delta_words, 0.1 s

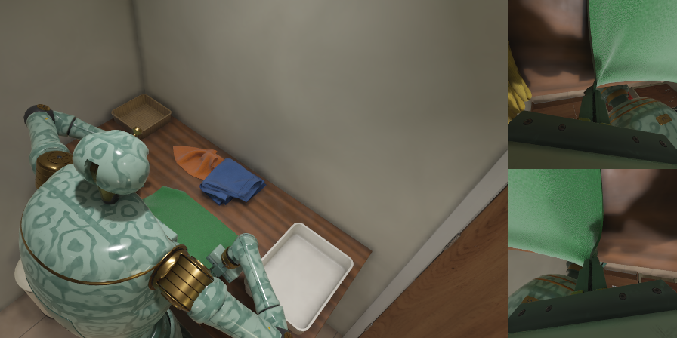R -29 1190 557, -52 85 -6, 73 40 -56, 3. L -339 1175 822, 4 83 -56, 71 -41 -57, 2. Base. Camera 1249, 8 75 66, 99 -10 0

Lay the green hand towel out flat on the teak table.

R right 1 down 1 open 2 L down 3 away 1 ccw 1 close 2 B500500500
